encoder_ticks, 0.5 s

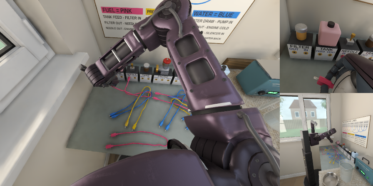R joints 108 9 -121 110 -113 73 -14, 490 41 108, 18 39 -90, 63 -75 -20, 1, tips 15 29 90, 15 50 91, 6 37 53, -8 37 47, -18 36 42. Torso joints 641. Base. Head -18 56. Camera 119 -22 529, 53 -17 -83, -31 -95 0
3280,2154,675,3294,760,2877,1889,1,15,29,90,15,50,91,6,37,53,-8,37,47,-18,36,42,641,0,0,2048,1845,2688

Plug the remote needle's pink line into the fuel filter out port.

3243,2116,737,3037,996,2848,1984,0,18,51,75,19,30,77,5,37,53,-9,36,47,-18,36,42,640,0,0,2048,1845,2687
